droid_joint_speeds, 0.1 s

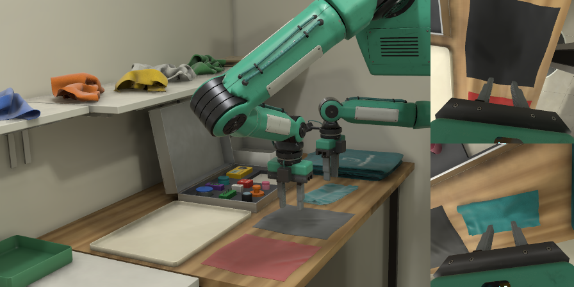R joints -13 23 -17 116 17 -96 33, 344 -253 65, -1 0 -100, -15 -99 0, 40. L joints 49 34 -104 115 41 -70 0, 333 91 74, 1 -7 -100, -100 4 -1, 40. Torso joints 842. Base. Camera -279 1518 585, 50 -84 -21, -87 -50 -4

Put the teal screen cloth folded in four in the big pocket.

[0.02, -0.02, -0.03, -0.16, -0.03, 0.13, -0.03, 0.64, 0.00, 0.00, 0.00, 0.00, 0.00, 0.00, 0.00, 0.64, 0.000, 0.000, 0.000, 0.00]
